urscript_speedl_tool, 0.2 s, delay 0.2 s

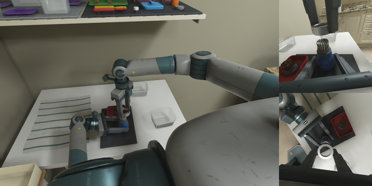R -76 609 593, 1 100 -1, 47 1 88, 58. L -83 724 599, 86 39 32, 35 -1 -94, 72. Camera 762, 1 63 78, 100 -1 0

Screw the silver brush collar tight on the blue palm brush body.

speedl(in_tool([0.002, -0.001, 0.007, 0.00, 0.00, 0.00]), a=5) # right
rq_move(159) # right
speedl(in_tool([0.000, 0.000, 0.000, 0.00, 0.00, 0.00]), a=5) # left
rq_move(111) # left
